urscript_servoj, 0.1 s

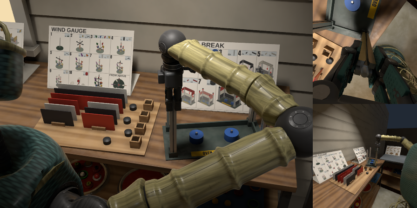R joints 121 50 77 118 113 91 -54, 613 -173 255, 0 0 -100, -87 -50 0, 23. Torso joints 517. Base. Camera -322 -611 1040, 70 38 -61, 45 -89 -3
servoj([2.1149, 0.8695, 1.3438, 2.0543, 1.9637, 1.5838, -0.9450])
rq_move(202)
set_torso([0.517])
set_base([0.000, 0.000, 0.0000])

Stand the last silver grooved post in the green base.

servoj([2.1142, 0.8691, 1.3437, 2.0538, 1.9636, 1.5829, -0.9452])
rq_move(156)
